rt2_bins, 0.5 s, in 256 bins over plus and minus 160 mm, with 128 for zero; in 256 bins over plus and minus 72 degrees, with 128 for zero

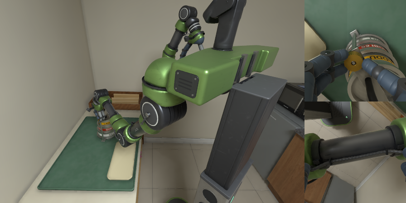R 276 -198 1513, 0 0 -100, 100 0 0, 126, tips 0 -75 146, 12 74 147, -12 74 147. L 722 216 1045, 0 0 -100, 99 16 0, 18, tips 0 18 145, 12 -18 146, -12 -18 147. Base. Camera -204 534 1697, 65 -59 -48, -66 -75 3

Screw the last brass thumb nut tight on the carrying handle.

0 128 128 128 128 128 128 0 128 128 128 128 128 128 128 128 128 127 128 128 128 128 153 209 128 134 130 128 122 130 128 122 129 128 128 128
